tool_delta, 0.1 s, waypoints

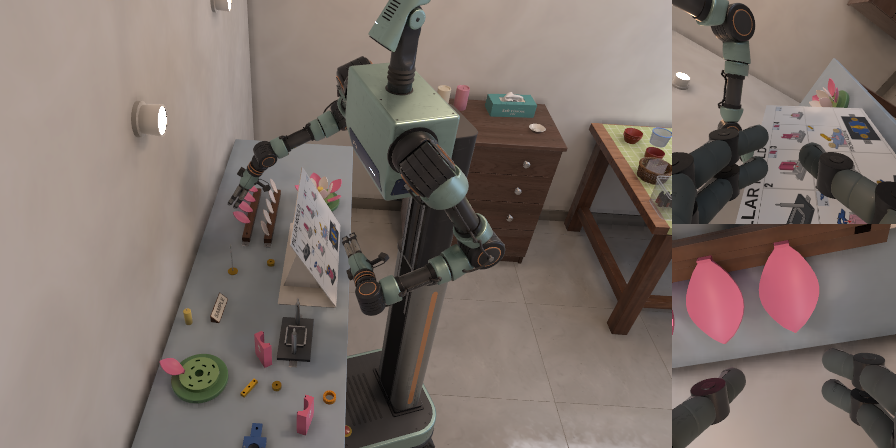R -306 1268 1660, -49 87 5, -16 -3 -99, 51, tips 0 -35 145, 12 33 146, -12 33 146. L 106 1095 1236, -16 8 98, 48 88 0, 20, tips 0 19 145, 12 -18 147, -12 -18 146. Base. Camera 2192, 3 64 77, 100 -5 0

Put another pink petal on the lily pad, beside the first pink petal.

R500502499501499500501t500500500i500500500m500499500 L500500498500500500501t500499500i500500500m500500500 B500500500
